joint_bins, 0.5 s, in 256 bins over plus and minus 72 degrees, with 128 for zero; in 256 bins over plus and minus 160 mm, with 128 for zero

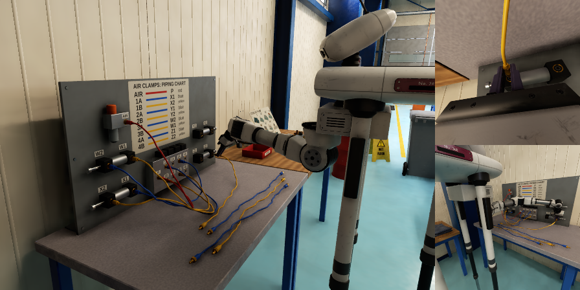R joints 12 97 103 57 -73 -73 -73, 865 -425 962, 51 1 -86, 1 100 1, 13. Torso joints 672. Base. Camera 63 1070 1443, 46 -85 -24, -88 -48 1

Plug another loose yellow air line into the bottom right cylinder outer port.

133 125 127 114 129 131 136 0 128 128 128 128
